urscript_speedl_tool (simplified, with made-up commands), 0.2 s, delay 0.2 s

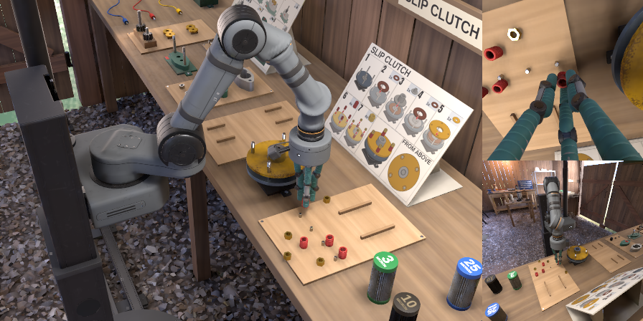R 160 974 1125, 1 100 0, -80 1 59, 18. Base. Camera 1027, 0 60 80, 100 1 0

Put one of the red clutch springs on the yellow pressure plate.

speedl(in_tool([-0.108, 0.122, -0.173, 0.00, 0.00, 0.00]), a=5)
rq_move(236)
set_base([0.000, 0.000, 0.00])
